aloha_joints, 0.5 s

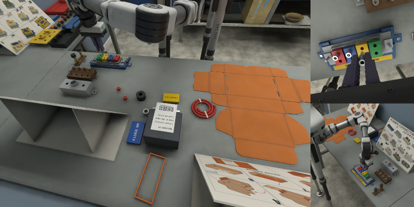R joints 12 104 84 111 75 91 57, 398 -424 104, 0 0 -100, -3 -100 0, 11. Torso joints 562. Base. Camera 996 -5 524, -57 -16 -81, -18 98 -7
[0.215, 1.819, 1.461, 1.941, 1.301, 1.582, 1.002, 0.10, 0.562, 0.000, 0.000, 0.000]

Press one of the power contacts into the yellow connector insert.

[0.214, 1.803, 1.484, 1.953, 1.322, 1.564, 0.996, 0.00, 0.562, 0.000, 0.000, 0.000]
